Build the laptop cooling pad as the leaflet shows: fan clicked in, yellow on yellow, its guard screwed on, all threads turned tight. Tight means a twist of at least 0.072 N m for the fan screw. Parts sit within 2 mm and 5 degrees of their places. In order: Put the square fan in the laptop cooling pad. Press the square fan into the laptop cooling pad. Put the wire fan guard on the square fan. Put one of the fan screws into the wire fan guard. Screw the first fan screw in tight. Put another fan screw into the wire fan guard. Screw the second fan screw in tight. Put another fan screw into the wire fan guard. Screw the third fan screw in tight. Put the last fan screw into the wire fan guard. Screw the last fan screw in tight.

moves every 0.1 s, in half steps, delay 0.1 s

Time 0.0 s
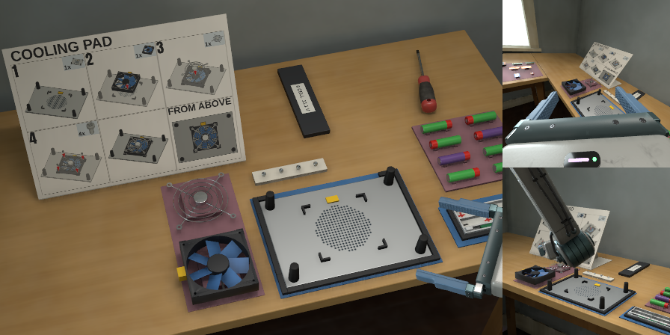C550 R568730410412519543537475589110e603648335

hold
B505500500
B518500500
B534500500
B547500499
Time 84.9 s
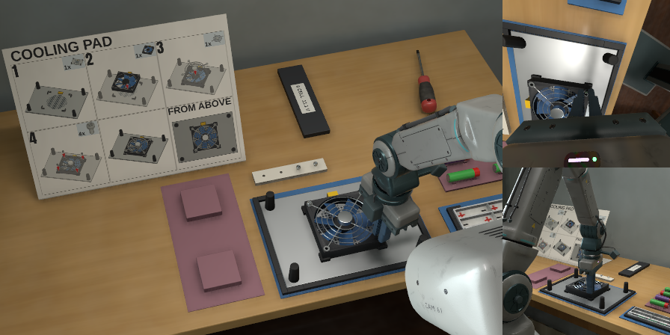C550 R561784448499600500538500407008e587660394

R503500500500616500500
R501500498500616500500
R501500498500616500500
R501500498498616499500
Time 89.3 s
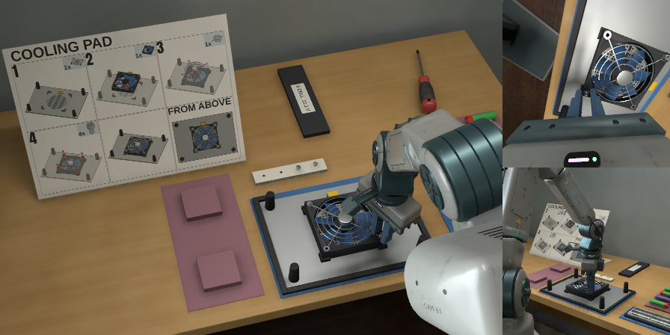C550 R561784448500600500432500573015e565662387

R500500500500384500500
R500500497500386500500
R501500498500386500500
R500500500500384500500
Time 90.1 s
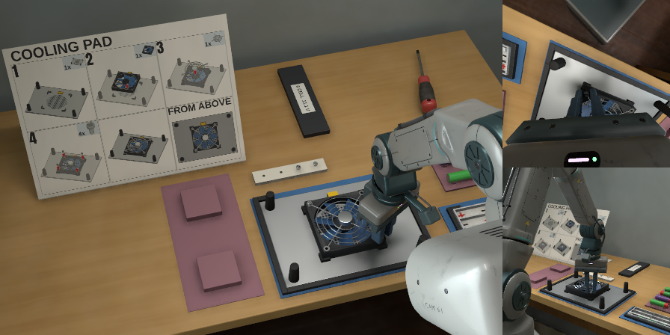C550 R561784448500600500433500425015e578660391

R500498500500384500500
R500500500500384500500
R500502500500384500500
R501500498498384499500
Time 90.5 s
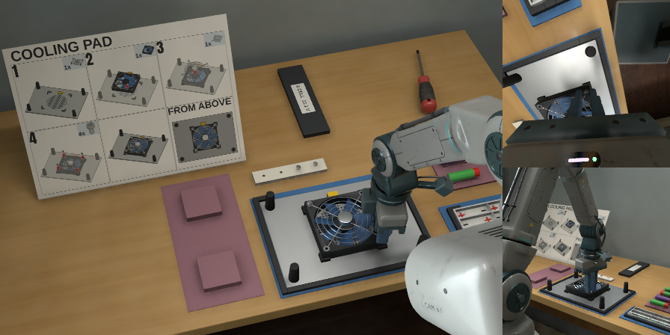C550 R561784448500600500510500401015e584660393

R500500500498384499500e523502510
R500500500500384500500
R500500500500384500500
R500498500500384500500
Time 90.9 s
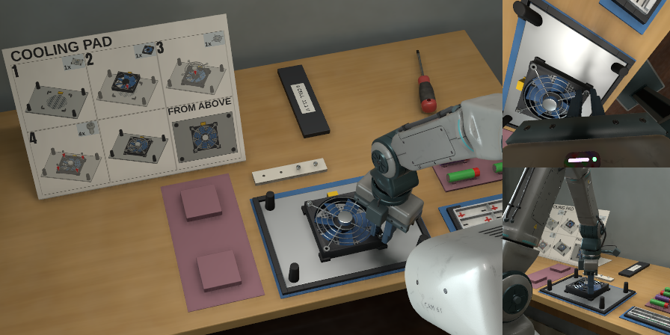C550 R561784447500600500581500441015e590660396

R500500500499386502500
R500500500499388502500
R502500501500398500500
R500498500500434500500
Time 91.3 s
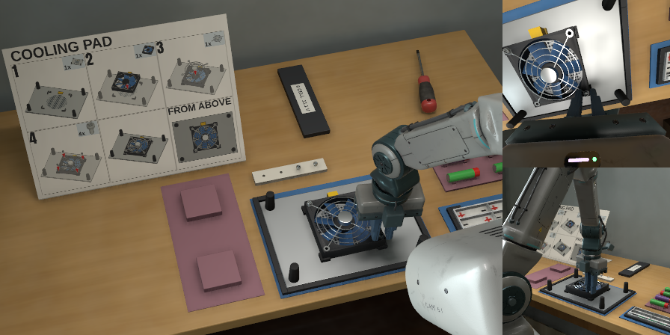C550 R561784448500600500598500518015e597661399

R500500500500474500500
hold
R500500500500502500485
hold
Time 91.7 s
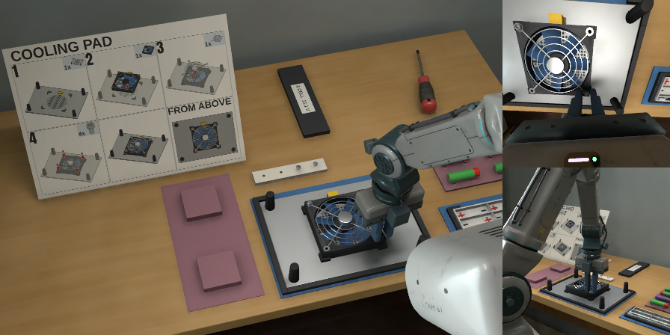C550 R561784448500600500593500537015e599662400

hold
hold
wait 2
R500500500500546500500
R500500500500592500500e468492486
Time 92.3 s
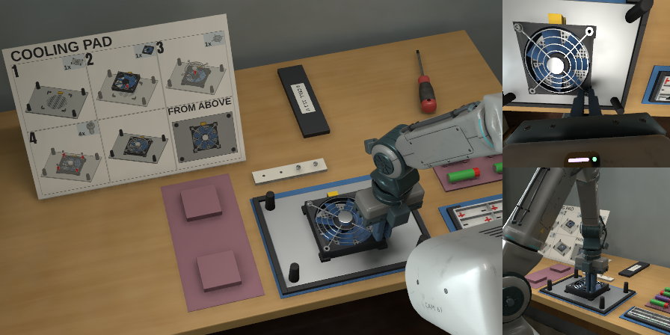C550 R561784448500600500594500534007e599662400

R500500500500614500500
R500500500500616500500
R500500500500616500500
R500500500500616500500
